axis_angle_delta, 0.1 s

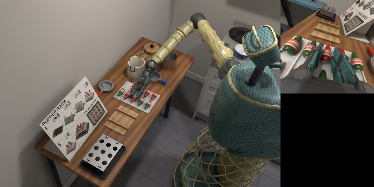R 640 -273 45, 43 75 -50, 87 -49 0, 32. Base. Camera 716 1006 1464, -5 -67 -74, -100 1 6

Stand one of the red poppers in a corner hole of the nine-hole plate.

position: 0.0 0.0 0.0; rotation: -0.93 0.08 -0.35 0.1; gripper: 2.9
base: 0.0 0.0 0.0
